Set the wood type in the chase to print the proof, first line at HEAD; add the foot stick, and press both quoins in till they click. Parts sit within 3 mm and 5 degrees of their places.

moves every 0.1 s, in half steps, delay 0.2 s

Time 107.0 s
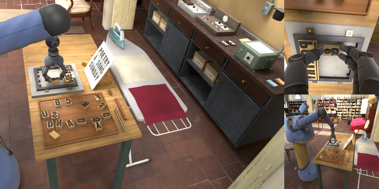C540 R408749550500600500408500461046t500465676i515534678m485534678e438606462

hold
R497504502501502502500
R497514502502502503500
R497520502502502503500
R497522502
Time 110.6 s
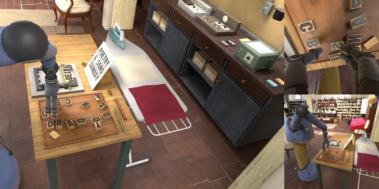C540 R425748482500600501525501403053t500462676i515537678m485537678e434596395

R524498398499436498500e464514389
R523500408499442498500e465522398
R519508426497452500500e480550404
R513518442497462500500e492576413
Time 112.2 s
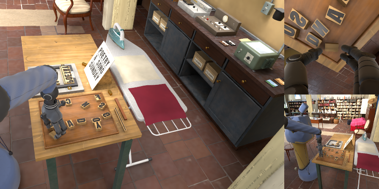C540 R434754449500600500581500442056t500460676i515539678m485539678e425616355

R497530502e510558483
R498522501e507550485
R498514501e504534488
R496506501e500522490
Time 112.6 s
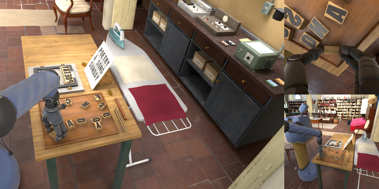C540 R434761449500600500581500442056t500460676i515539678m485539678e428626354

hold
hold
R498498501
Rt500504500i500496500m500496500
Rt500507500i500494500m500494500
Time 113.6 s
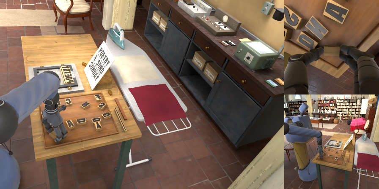C540 R434762449500600500582500442047t500465676i515534678m485534678e428628353

R497488502m500493499e495508489
R497478502e494510487
R494464512500506500500
R490452524500514500500
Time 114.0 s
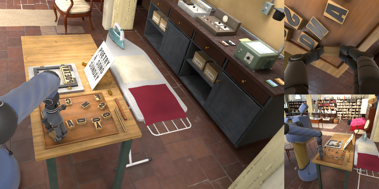C540 R434759449500600500581500442046t500465676i515534678m485534678e428629352

R485452542500524500500
R481458560500532500500
R475474579498542501500e534472576
R471488594498552501500e543476599
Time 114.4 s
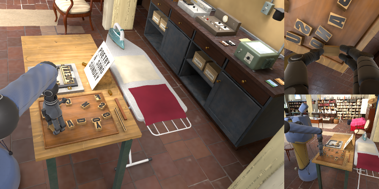C540 R431750458500600500571500429046t500465676i515534678m485534678e430624358

R469494609500560500500e545482613
R463496618500566500500e544490623
R460498624500568500500e541496632
R461498625502570499500e533500631
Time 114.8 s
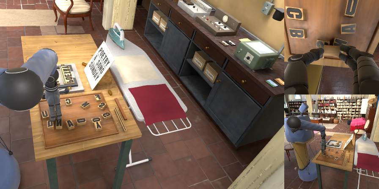C540 R425749481500600499534499406046t500465676i515534678m485534678e440618385

R461496630503572500500e526504631
R460496631503574500500e518508634
R460498631503574500500e513514630
R459498634502574499500e507516632
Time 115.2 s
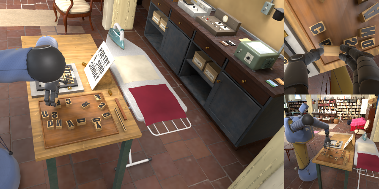C540 R417749512500600499475499403046t500465676i515534678m485534678e447617416

R461498630500574500500e502520625
R461498630502572499500e496522623
R464498616502564499500e491522606
R470498599502556499500e488520591
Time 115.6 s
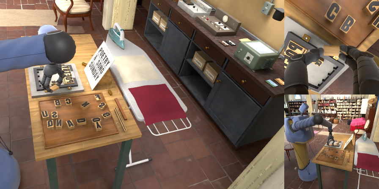C540 R409749540500600499429499430046t500465676i515534678m485534678e447621446

R476500580503546500500e491520567
R480502563503536500500
R485504542502524499500
R490506527502516499500
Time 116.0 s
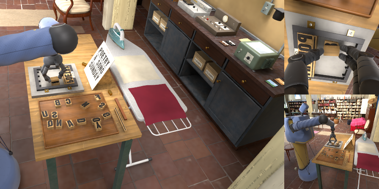C540 R405750555499600499411499454046t500465676i515534678m485534678e444624463

R493506515
hold
hold
hold
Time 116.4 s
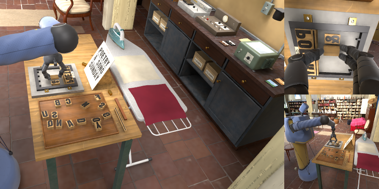C540 R404751559500600500408499460046t500465676i515534678m485534678e444626466

R494508499
R493518497
R494524499
R498522501
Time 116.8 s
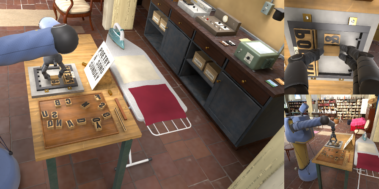C540 R403753558499600500408499460046t500465676i515534678m485534678e444627466

R499516498
R498508494
R500502490
R504500488
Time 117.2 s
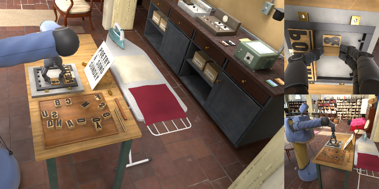C540 R404757558500600500408499460046t500465676i515534678m485534678e445630467

R505498489
R501498492
R499500496
R497500500499502498500
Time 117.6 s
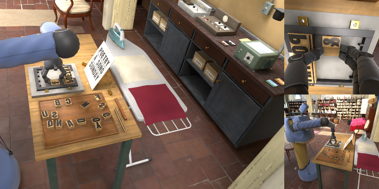C540 R405757555500600500408500460046t500465676i515534678m485534678e446630464

hold
hold
R498498501t500507499i500495499m500495500
Rt500502500i500498500m500498500
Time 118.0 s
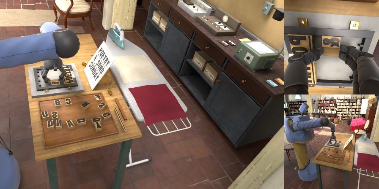C540 R405758555500600499408500461046t500465676i515534678m485534678e446630464

Rt500499500i500501500m500501500
Rt500498500i500502500m500502500
Rt500498500i500502500m500502500
hold
Ri500501500m500502500
R497490500
R497480500
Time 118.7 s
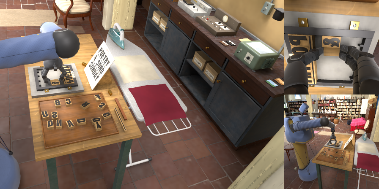C540 R405758555500600499408500461051t500462677i515536678m485536678e446630464

R498468501i500501500
R502462499500504500500t500499500e498476487
R516466491500516500500i500501500e502480474
R533474484500530500500e505484465
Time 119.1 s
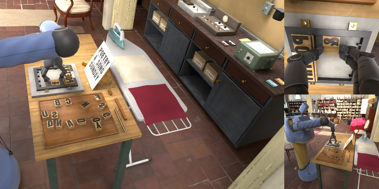C540 R405752555500600500408500462052t500462677i515537678m485537678e445627463

R555486474500544500500e502470457
R572492467500558500500e505476448
R591496459500574500500e516504428
R606498453500588500500e522526416
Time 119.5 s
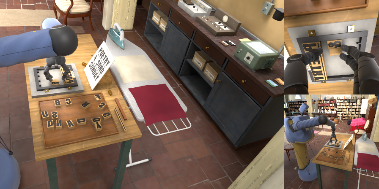C540 R417748549500600500400500492053t500461677i515537678m485537678e446621454

R615498449500594500500e519526416
R617498445500598500500e514520422
R617496445499596498500e504496436
R617496447499596498500e501494446
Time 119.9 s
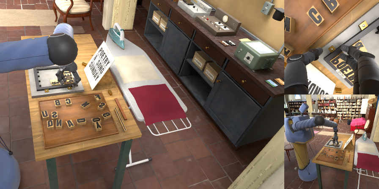C540 R441749537499600500418499558053t500461677i515537678m485537678e449625436

R617496447499596498500e505514445
R616498446499596498500e508528445
R611498449500590497500e508532455
R600498454499582498500e505524465
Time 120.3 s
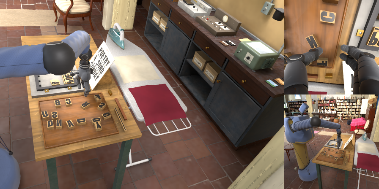C540 R463749527499600500468500595053t500461677i515537678m485537678e450627424

R580504464499566498500e500502486
R561510472499552498500e499496498
R539510482500536497500e502506499
R522510490500522497500
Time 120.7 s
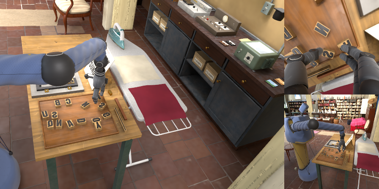C540 R485750516499600500528500596053t500461677i515537678m485537678e450628420

R511506495
R502500499499502498500
hold
hold
